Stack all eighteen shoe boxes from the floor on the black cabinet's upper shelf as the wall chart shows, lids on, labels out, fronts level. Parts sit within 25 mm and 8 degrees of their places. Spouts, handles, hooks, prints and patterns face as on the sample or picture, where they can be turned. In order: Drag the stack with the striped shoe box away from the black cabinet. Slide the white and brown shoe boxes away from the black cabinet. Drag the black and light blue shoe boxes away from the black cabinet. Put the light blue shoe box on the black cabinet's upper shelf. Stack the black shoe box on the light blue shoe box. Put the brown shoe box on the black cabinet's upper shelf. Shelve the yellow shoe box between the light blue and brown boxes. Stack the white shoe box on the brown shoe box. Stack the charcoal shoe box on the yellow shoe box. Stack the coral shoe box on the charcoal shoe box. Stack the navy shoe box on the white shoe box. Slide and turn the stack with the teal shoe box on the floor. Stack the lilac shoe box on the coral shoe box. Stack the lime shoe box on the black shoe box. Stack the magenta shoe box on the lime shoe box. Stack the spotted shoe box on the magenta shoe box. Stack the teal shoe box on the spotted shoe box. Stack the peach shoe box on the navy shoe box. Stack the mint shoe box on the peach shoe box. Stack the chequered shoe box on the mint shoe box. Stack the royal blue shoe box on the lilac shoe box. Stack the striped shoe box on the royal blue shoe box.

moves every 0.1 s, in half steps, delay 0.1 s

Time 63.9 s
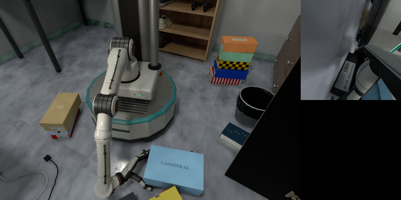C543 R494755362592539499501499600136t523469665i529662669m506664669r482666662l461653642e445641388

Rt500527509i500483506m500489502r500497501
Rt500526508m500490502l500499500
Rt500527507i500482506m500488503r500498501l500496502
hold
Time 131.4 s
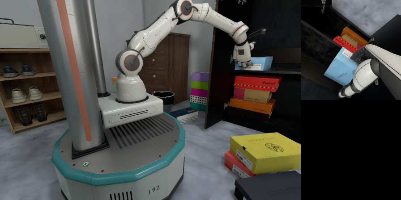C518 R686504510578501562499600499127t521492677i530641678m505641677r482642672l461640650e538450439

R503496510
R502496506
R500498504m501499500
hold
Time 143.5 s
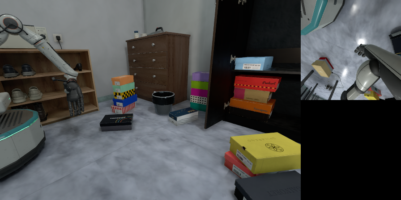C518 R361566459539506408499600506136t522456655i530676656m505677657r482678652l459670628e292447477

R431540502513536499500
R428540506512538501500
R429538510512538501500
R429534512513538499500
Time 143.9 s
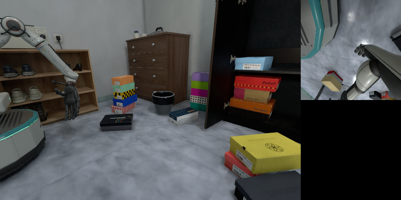C518 R344575460513514402502599514136t522456655i530676656m505677657r482678652l459670628e293450479

R430532515510540501500
R428532520508540500500
R429530525508540500500
R431526527508540502500
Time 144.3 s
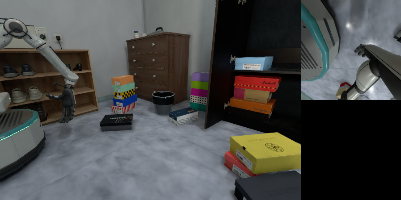C518 R328583465486520403507598519136t522456655i530676656m505677657r482678652l459670628e294452480

R433524528506540502500
R434522532506542502500
R437518535506540502500
R438516537504540501500
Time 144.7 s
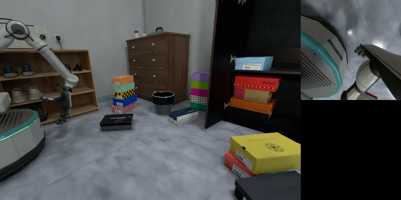C518 R312588472459524412512597520136t522456655i530676656m505677657r482678652l459670628e295454482

R439516542501540502500
R443514545501542504500
R446512546501540502500
R448510546499540502500
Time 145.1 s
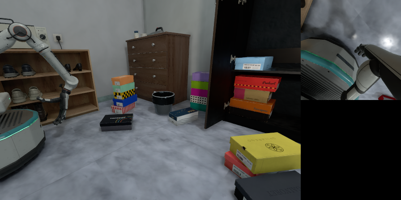C518 R297592482435523428516597517136t522456655i530676656m505677657r482678652l459670628e297457483

R450508549499540504500
R456506550498540506500
R460504551498540506500
R461504552497540505500
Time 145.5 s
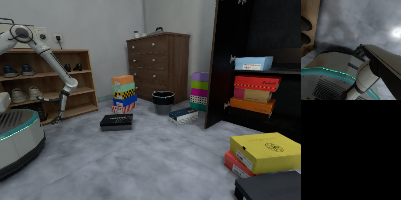C518 R286593494416519449516598510136t522456655i530676656m505677657r482678652l459670628e297459484

R463502554497540505500
R466500557495540505500
R473500557494540507500
R477500556494540509500
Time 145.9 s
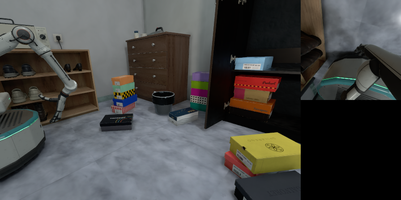C518 R277594508404514474514599502136t522456655i530676656m505677657r482678652l459670628e298461486

R479498555494540509500
R481498555494540509500
R485498556494538509500
R491496556493538511500
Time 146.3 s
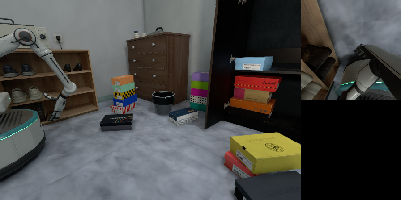C518 R273594522400506502506600494136t522456655i530676656m505677657r482678652l459670628e299464486

R493496556491538510500
R496498555491538510500
R500498554491538512500
R505496551491536512500
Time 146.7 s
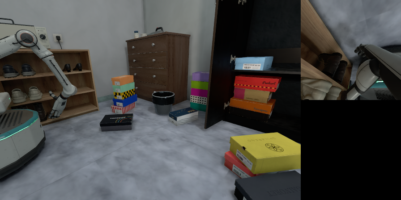C518 R272593536404499528495599487136t522456655i530676656m505677657r482678652l459670628e300466488

R507496552491536512500
R509498550491536512500
R512498547492536514500
R517498546492536514500
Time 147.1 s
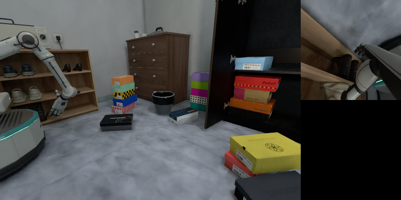C518 R274592549415493552482597483136t522456655i530676656m505677657r482678652l459670628e301468488

R519500544490536514500
R520500542490534516500
R521500539492532516500
R515500523496520509500
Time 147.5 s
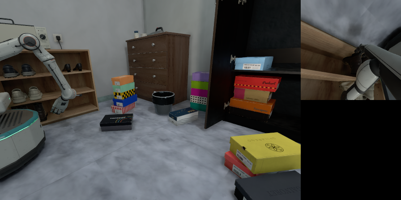C518 R279592560433488573465592483136t522456655i530676656m505677657r482678652l459670628e301471489

R507498506
hold
hold
R511500513496514507500
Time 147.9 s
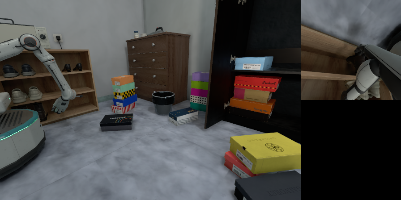C518 R281592562437488577462591484136t522456655i530676656m505677657r482678652l459670628e302471489

R523502529492528514500
R530504535491534518500
R533504532491534518500
R536504528491534518500
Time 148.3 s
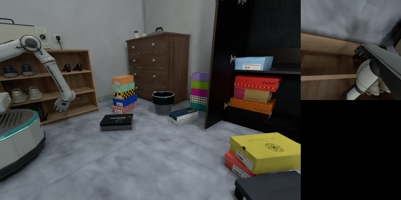C518 R287593568455486588450586487136t522456655i530676656m505677657r482678652l459670628e302473490

R536506526491532518500
R538508522493532519500
R538508520493532519500
R541508517492532521500
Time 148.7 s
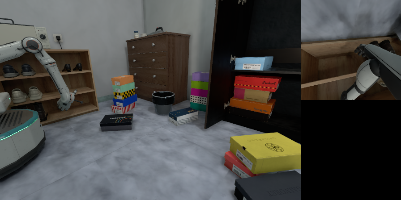C518 R296595575480487597436577497136t522456655i530676656m505677657r482678652l459670628e303476491

R542510515492532521500
R543514511494534521500
R542514507495532519500
R542514505495532519500
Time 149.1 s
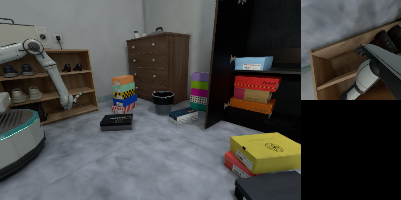C518 R307598578505491599425566510136t522456655i530676656m505677657r482678652l459670628e304478491

R545514504494532521500
R542516499494532521500
R545518495496532522500
R543520493496532522500
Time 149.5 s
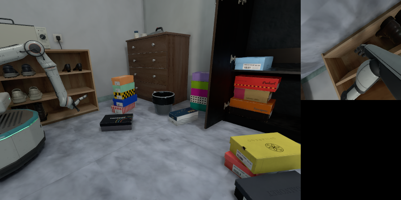C518 R318602578530498595420554527136t522456655i530676656m505677657r482678652l459670628e304481492

R544518491497532520500
R543520487497532520500
R541522484499532520500
R541522480499532520500
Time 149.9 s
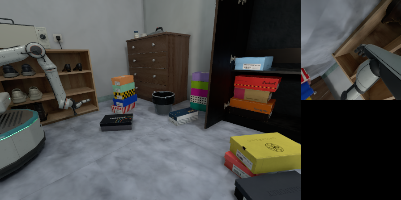C518 R329608575552506585421542545136t522456655i530676656m505677657r482678651l459670628e305484493

R541524478499532520500
R540524475499532520500
R538526473501532521500
R537526469501532521500
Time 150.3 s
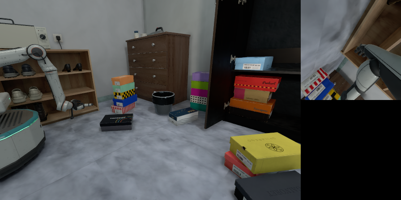C518 R339614570569516570428529563136t522456655i530676656m505677657r482678652l459670628e305487493

R536526466501532519500
R534526464501534519500
R535528462503534519500
R531528461504532518500
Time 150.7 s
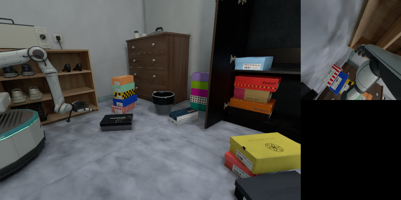C518 R348621561581527552443518580136t522456655i530676656m505677657r482678652l459670628e306490494

R530528456504534518500
R529528454504534518500
R525526453504534518500
R524528448504534516500
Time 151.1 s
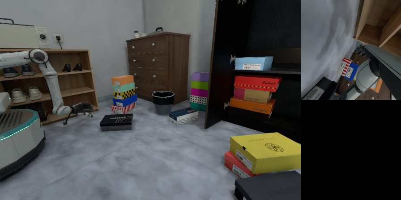C518 R355628550587537532463509592136t522456655i530676656m505677657r482678652l459670628e306493494

R522528448505534514500
R524530448505534514500
R525530453505530512500
R528532464504522509500
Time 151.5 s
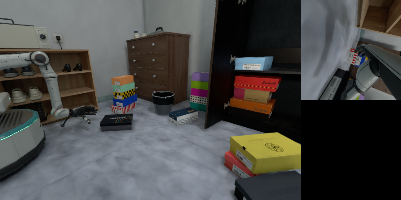C518 R361636538588547511486502599136t522456655i530676656m505677657r482678651l459670628e307497494

R533534476503516505500
R539536487501508502500
R538534496
R533526500500500500500
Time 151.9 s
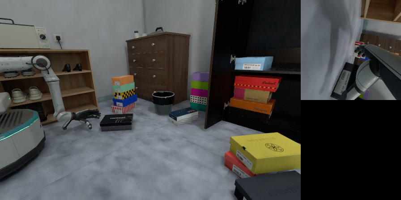C518 R368644533587550503496500600136t522456655i530676656m505677657r482678651l459670628e309504492

R522518502
R512508501
hold
hold
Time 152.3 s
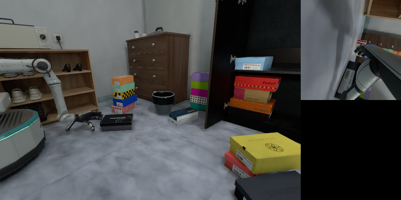C518 R373648533587550503496500600136t522456655i530676656m505677657r482678651l459670628e311509490

R511500497
R524504496499500502500
R530504498
R531500500
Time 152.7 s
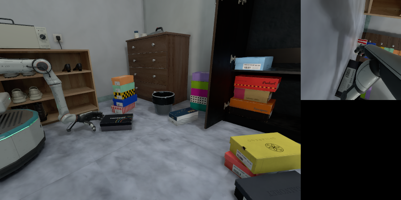C518 R376648532586550503496500600136t522456655i530676656m505677657r482678651l459670628e312509489

R531500500
R531498502
R527498501
R525496500
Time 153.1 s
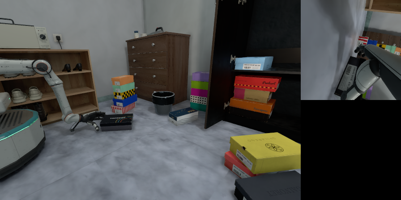C518 R383649533586550503496500600136t522456655i530676656m505677657r482678651l459670628e314510486

R523498500
R518498501t500501504i500497503m500498503r500497503l501495505
R512498501t500505507i500495505m500492508r500495505
R510496501t500505506i500495505m500495505r500495505
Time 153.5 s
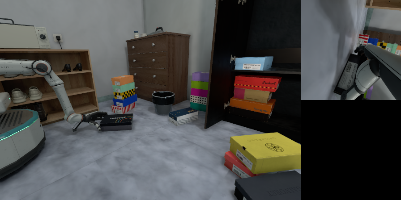C518 R387649533586551503496500600136t522457658i530675658m505676659r482677653l460666631e315511484

Rt500504503i500494505m500494505r500494505
R502498501t499503501i500495504m500496503r500494505
R502498501i500496503r500498501
Rt500502501r500501499
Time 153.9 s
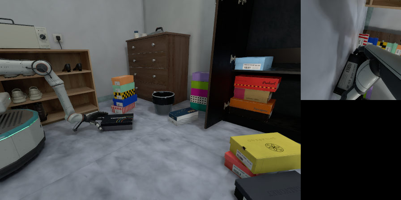C518 R388648533586551503496500600136t521462662i530668664m505668666r482670660l460664634e316511484

R506498500
R508498500
R510498501t500501500
R510498501t499499499
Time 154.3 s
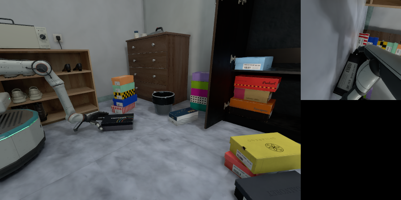C518 R389649533586551503496500600136t522464663i530667665m506667666r482671658l460664634e316512483

R510498501t499507503i500495502m500497500r500498501
R508498500t499502501i499500500m501500500r500497503
Ri500501500m500501500
Ri500503499r500497502
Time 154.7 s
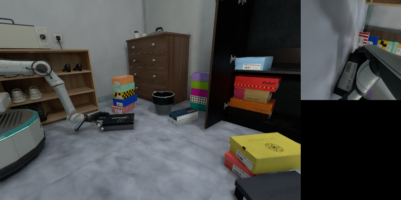C518 R392648533586550503496500600136t522466664i529665666m506666666r482670659l460664634e316512483

Rt500501500r500497502
Rr500497501
Rt500500499i500497502m500497502r500499501l500496504
Rt500499500i500494504m500495504l500494505
Ri500494504m500495504r501500500l500494505
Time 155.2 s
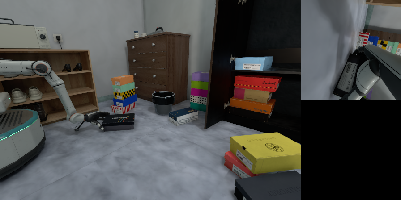C518 R391649533586551503496500600136t521466664i530665666m506666667r482668661l460661636e316512482

Ri500495504m500495504r500499500l500495504
Ri500501500m500495504l500495504
Ri500501499m500494503l500495504
Rm500497501l500492505
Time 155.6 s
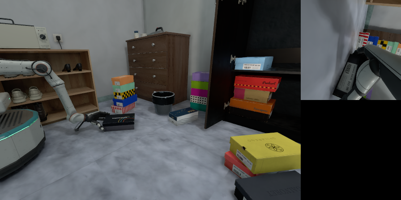C518 R391648533586551503496500600136t522465664i530662669m506660673r482667661l460654641e316512482

Rt500513505i500490504m500496500r500499501l500498501
Rt500528510i500482507m500491501r500497501l501502498
Rt501539511i500478507m500487502r500495502l501506496
Rm500486502l501505497
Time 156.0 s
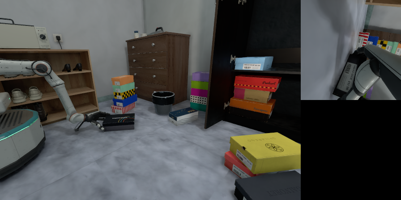C518 R391648533586551504496500600136t521471667i530659670m506659673r482666662l460648645e316512482

Rt502536508i499476507m500483503l501502499
Rl501499500
Rl501498501
hold
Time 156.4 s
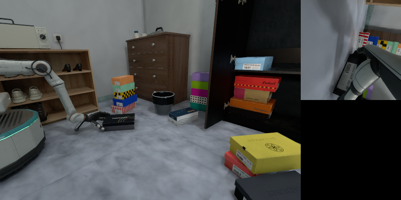C518 R391648533586551503496500600136t521473668i530658671m506658673r482664662l460651643e316512482

hold
R499496502
R499488502t501533507m500483503r500498501
R499476502
R502462501t498533507r500498501l501500500
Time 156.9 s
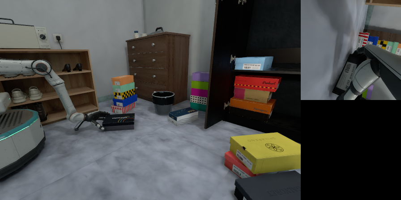C518 R391647533586551503496500600136t524474668i530659671m506658673r482663663l460650644e316511483

R502448499
R505438497t496532507i500475508
R512434487501500498500
R519430474501498498500
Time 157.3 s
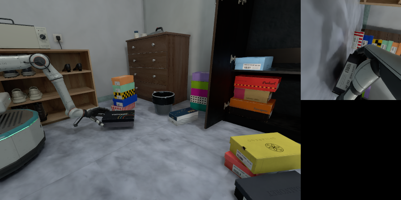C518 R392636532586551504496500600136t524474668i530659671m506658673r482663663l460650644e316501482

R530428456501496498500t495532507r501498501
R539430440501494498500
R542430426501494498500
R540428420501492498500
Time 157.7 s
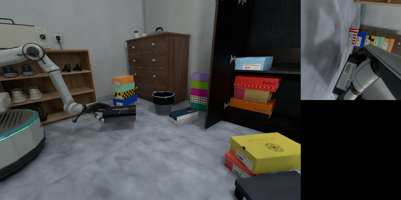C518 R398621522586550507492500600136t523473668i530659671m506658674r483663663l460650644e319487473

R537428415501492498500t495531507r500498501
R531430413501494498500
R526428412499494498500
R522426411499494498500
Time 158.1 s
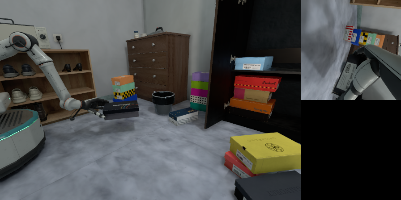C518 R405606504586550513485499599136t522473668i530659671m506658674r483663663l460650644e321475457

R515426411501492498500
R509426411501492498500
R505424412499492498500
R498422413499492498500
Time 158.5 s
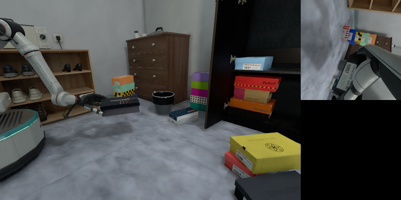C518 R407590486585549519478500598136t522473668i530659671m506658674r483663663l460650644e318463441

R493424415501492498500
R489422418501492498500t496530507m500482503r499497502l501501500
R481420423501492498500
R476416425501490498500
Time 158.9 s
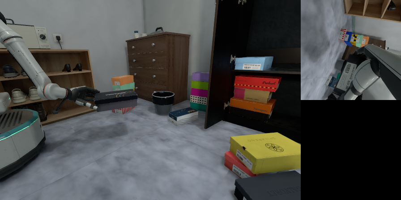C518 R405573468584548525471500596136t522472668i530658671m506657674r482663664l461651643e310451428

R471414430501488498500r500496502
R467412436501488498500
R460408446499486498500
R456408455501486498500
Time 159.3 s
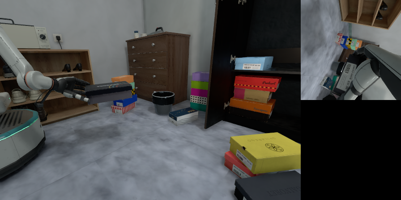C518 R397555454581548533462499593136t522472668i530658672m506657674r482662664l461650644e299441420

R455410467501484498500
R458420479501484498500
R468436489500488500500
R476456496500492500500t497530506
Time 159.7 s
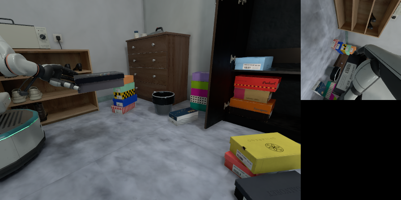C518 R388537449577547543452500588136t522472669i530658671m506657674r482662664l461650644e287432419

R488476499
R496492501
hold
Rt495528506i500474507r501496502l500502499
R500498500501498498500
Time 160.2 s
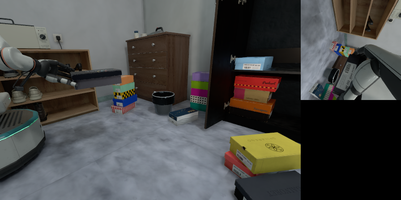C518 R385533449576547544450500586136t523473669i530658671m506657674r482662664l461650644e283430419

hold
Rr500495502l499498502 B501499500
B503498500
B507495499
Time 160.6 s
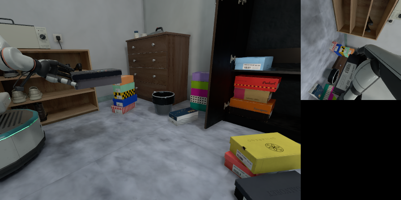C518 R385533449576547545449500586136t523473669i530658671m506657674r483662664l460651643e283430419

B512492498
Rt494527506r501495502 B516490497
B519488497
B523485497
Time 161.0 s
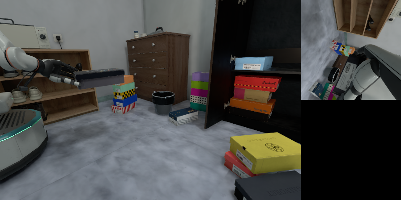C518 R391533448576547545449500586136t523473669i530658671m506657674r482662664l460648645e289430420

B526482496
B530480495
B533478495
B537476495
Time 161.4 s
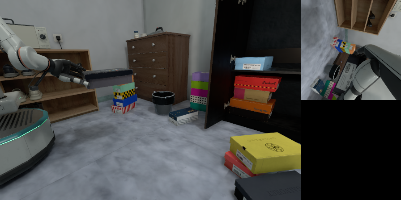C518 R405533448577547544450500587136t523472669i530658671m507657674r483662665l460648645e302430420

B540474494
Rt493526505m499482502 B542472494
B545469493
B548467493
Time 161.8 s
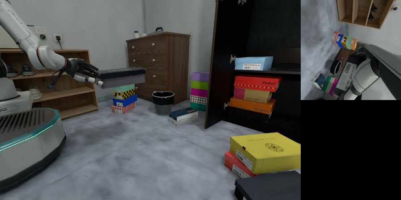C518 R425533447577547542452500588136t522472669i530658671m507657674r483662665l460648645e322430421

B551466492
B553465492
B554464492
Rt494526505r500496502l501500500 B556462492
